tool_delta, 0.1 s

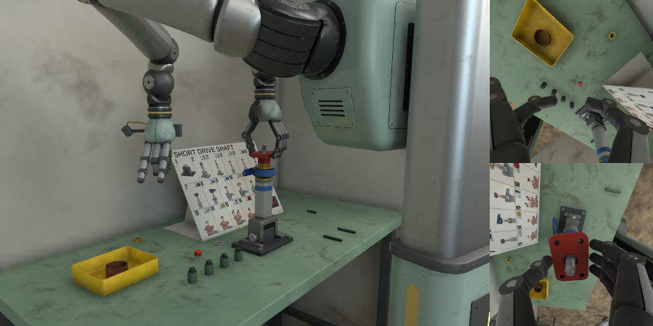R 57 144 1095, 1 100 0, 90 -1 -43, 58, tips 0 -39 144, 23 36 146, 0 36 146, -23 36 147. L -211 191 972, 1 100 0, 5 0 100, 39, tips 0 30 129, 23 -103 129, 0 -28 131, -23 -103 129. Base. Camera 423, 0 16 99, 100 0 0

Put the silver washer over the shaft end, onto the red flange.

R500499484500500500506t500497500i500503500m500503500r500503500 L491509512500500500501t500500500i500501501m500500500r500501500 B500500500
